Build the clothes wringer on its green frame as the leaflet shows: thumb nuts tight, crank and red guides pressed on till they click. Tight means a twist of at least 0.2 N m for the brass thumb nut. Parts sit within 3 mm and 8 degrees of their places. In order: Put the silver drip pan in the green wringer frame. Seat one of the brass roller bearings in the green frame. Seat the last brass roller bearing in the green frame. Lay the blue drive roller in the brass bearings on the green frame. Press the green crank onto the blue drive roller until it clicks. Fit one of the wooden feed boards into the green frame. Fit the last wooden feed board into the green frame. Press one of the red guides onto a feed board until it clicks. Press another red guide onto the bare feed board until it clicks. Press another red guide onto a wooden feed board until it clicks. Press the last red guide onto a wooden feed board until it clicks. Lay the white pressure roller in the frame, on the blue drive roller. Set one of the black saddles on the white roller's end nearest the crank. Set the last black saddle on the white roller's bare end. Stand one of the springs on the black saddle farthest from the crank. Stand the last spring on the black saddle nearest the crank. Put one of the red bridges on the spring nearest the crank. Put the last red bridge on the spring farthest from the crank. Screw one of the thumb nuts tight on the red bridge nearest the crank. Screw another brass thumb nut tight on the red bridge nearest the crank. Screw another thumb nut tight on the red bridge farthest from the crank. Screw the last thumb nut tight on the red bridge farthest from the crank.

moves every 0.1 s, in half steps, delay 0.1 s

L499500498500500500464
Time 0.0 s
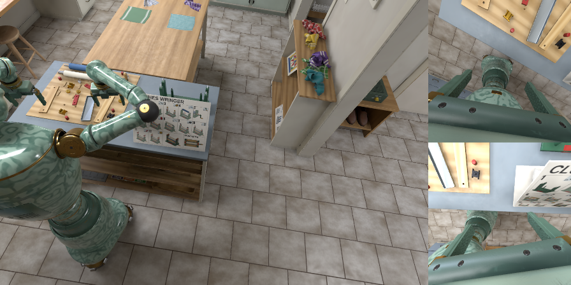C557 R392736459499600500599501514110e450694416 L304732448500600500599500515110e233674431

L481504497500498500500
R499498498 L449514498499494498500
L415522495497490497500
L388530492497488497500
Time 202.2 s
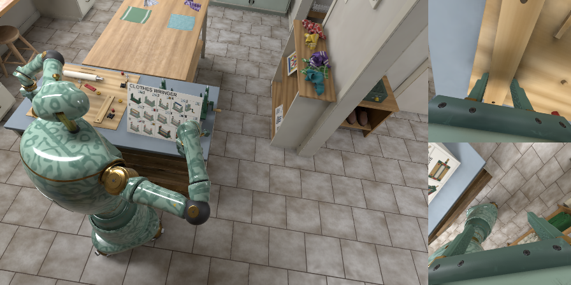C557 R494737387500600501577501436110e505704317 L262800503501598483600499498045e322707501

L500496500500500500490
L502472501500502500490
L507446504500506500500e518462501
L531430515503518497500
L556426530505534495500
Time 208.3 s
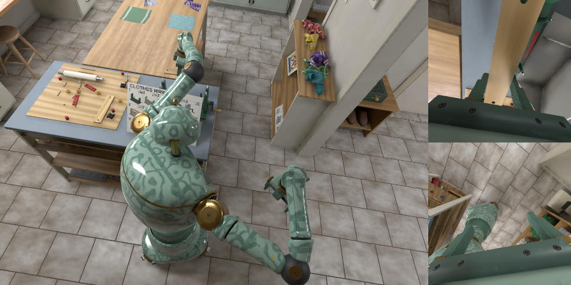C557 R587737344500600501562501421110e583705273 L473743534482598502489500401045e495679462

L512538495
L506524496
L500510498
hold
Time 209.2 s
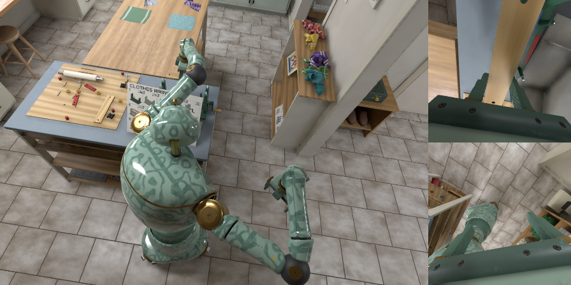C557 R587737344500600501562501421110e583705273 L475751533482598502488500401045e498682462

L506534506
L506554506500502500500
L504566502
L500572500500502500500e507536512
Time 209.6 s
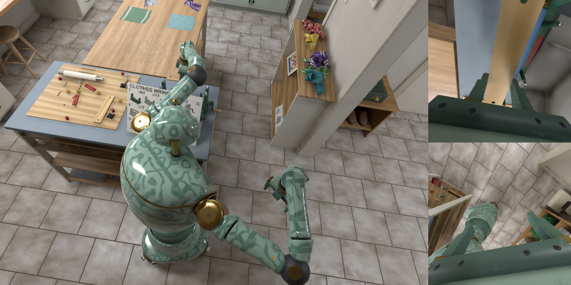C557 R587737344500600501562501421110e583705273 L476757534482598502487499401045e498686464

L498570500e506534510
L498556500e504528508
L498542500e502520506
L500526498
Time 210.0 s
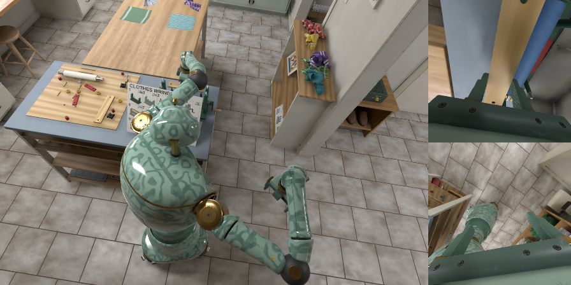C557 R587737344500600501562501421110e583704273 L476772534482598502486499401045e500694466

L500516498
L500506500
hold
hold
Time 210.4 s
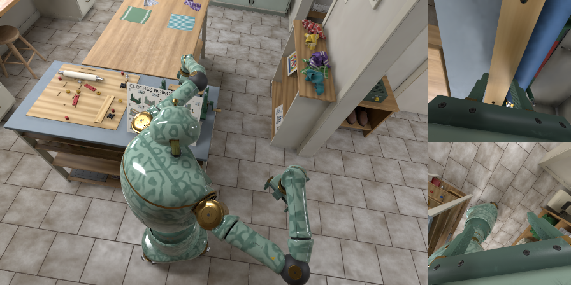C557 R587737344500600501562501421110e583705273 L476776534482598502486499401045e500696467

hold
hold
hold
L500498498
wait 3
L500494500502500500500
L500490500
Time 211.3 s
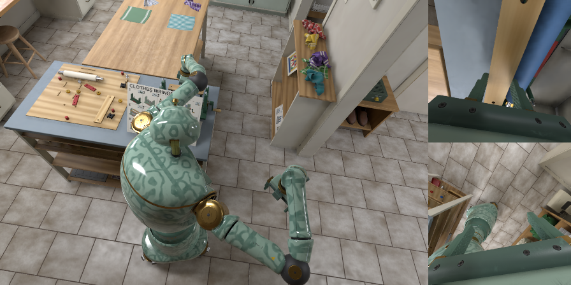C557 R587737344500600501562501421110e583705273 L476776534482598502486499401045e500696467

L500490500
hold
L500498502
hold
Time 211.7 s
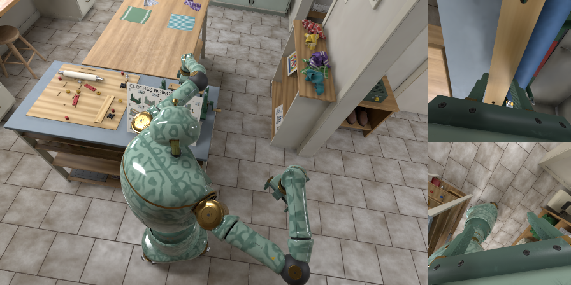C557 R587737344500600501562501421110e583705273 L476775534482598503486500401045e500695466

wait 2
L498500498
L498502498502500502500
L498504498
L500506498
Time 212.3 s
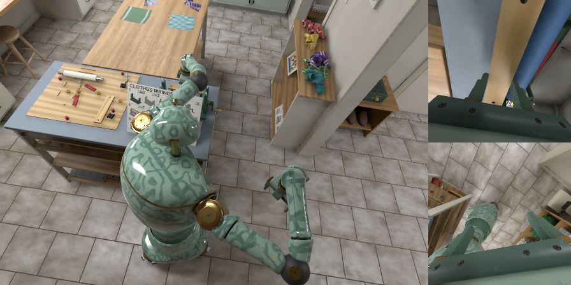C557 R587737344500600501562501421110e583705273 L476775534481598504486501401045e501696466

L500508500
L500510500
L498510500
L498508500
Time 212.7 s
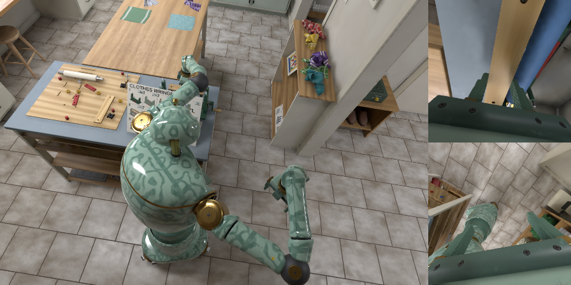C557 R587737344500600501562501421110e583705273 L476777534481598503486501401045e501697466

L500508500
L500508500
L498508498
L498508498
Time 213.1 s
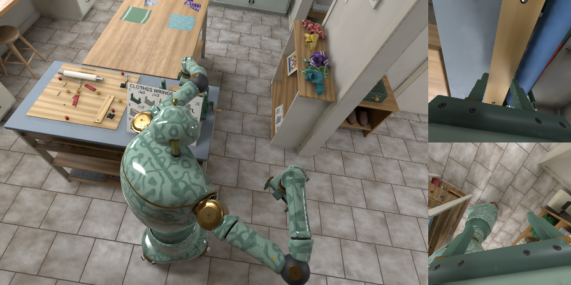C557 R587737344500600501562501421110e583705273 L476779534481598503486501401045e501699467

L500510500
L500510500
L498508500
L498510500
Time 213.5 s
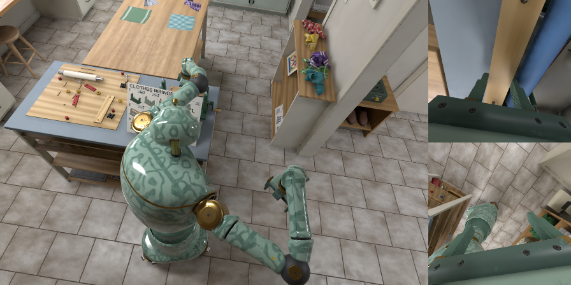C557 R587737344500600501562501421110e583705273 L476781534482598503486501401045e501699467

L498512500
L500500500500500500500
hold
hold
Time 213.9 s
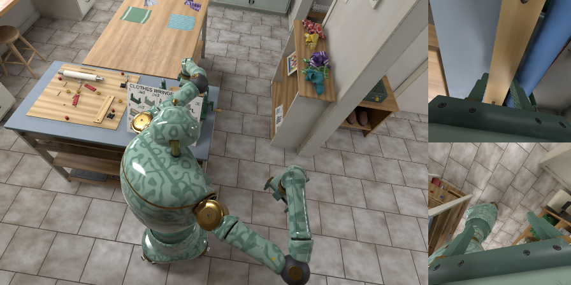C557 R587738344500600501562501421110e583705273 L476781534482598504486501401045e501700467

hold
hold
L498500500500500500510
L498500500500500500505
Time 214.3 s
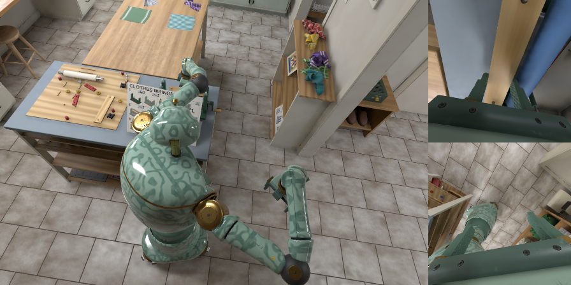C557 R587737344500600501562501421110e583705273 L476781534482598504486501401045e501700467

hold
hold
L500490500
L500466500
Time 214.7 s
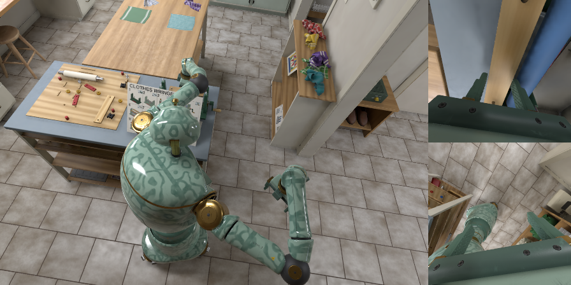C557 R587737344500600501562501421110e583705273 L476781534482598504486501401050e501700467

L496442492496500498500
L489422476486498491500
L482416457477496485500
L474416445473496483500e456422500
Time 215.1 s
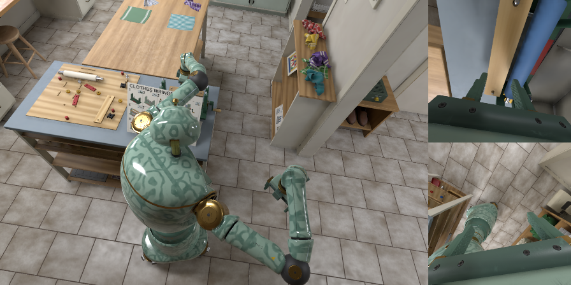C557 R587738344500600501562501421110e583705273 L475771532484599500486498401050e500692466

L469420439473498483500e452424498
L467422435471498483500e450430496
L467424433471498483500e450436494
L465426432471496483500e448440492
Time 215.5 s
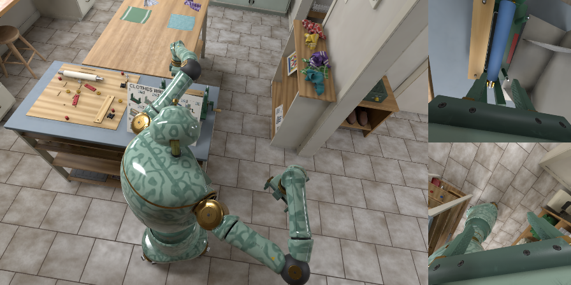C557 R587737344500600501562501421110e583705273 L469753520496598481487480403050e490677465

L463426430471496483500e446444490
L463426428471498485500e442446488
L463434432473498485500
L469450441477498487500
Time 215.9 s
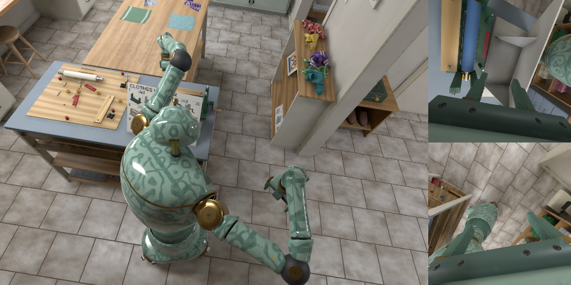C557 R587738344500600501562501421110e583704273 L461738505508592462486463408050e480664462

L474470453480498489500
L481486465484500493500
L489494480490500496500
L494498490
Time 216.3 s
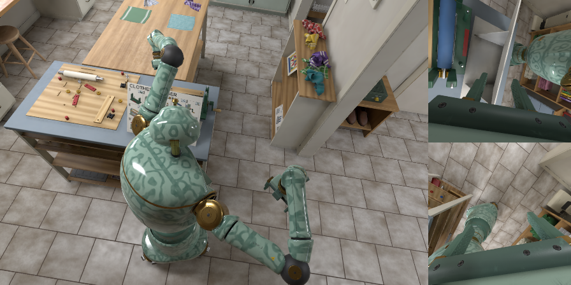C557 R587737344500600501562501421110e583704273 L455730495516585449483452414050e472659460

hold
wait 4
L498500500
hold
hold
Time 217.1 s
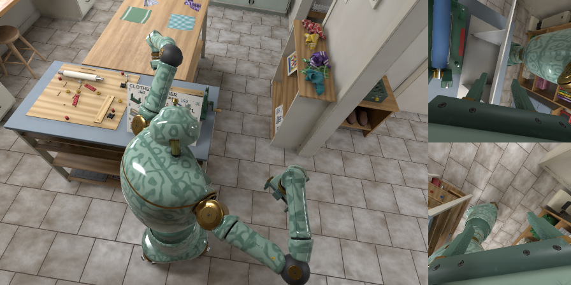C557 R587737344500600501562501421110e583704273 L455730494516584448483451415050e472659460

L502514494500500500480
L505530488
L509542478
L509548472
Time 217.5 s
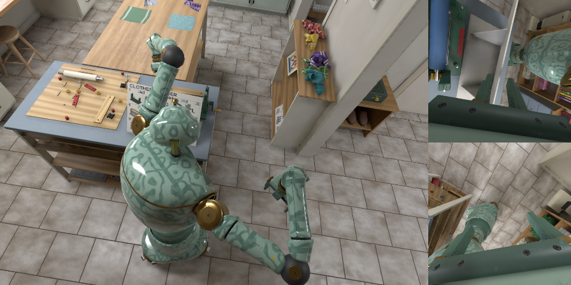C557 R587737344500600501562501421110e583704273 L456735493516584448483451415030e473660460

L507542474
L505530480
L503518488e504502498
L502512492
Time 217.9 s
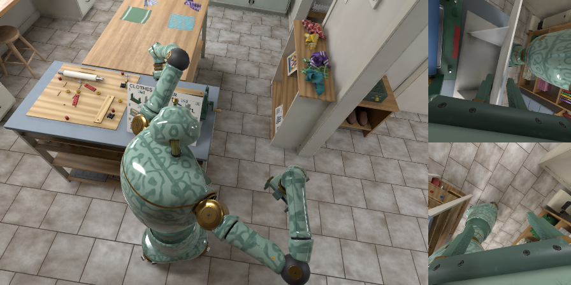C557 R587737344500600501562501421110e583704273 L457743488516584448483451415030e479662460

hold
hold
hold
L498500500500500500470
hold
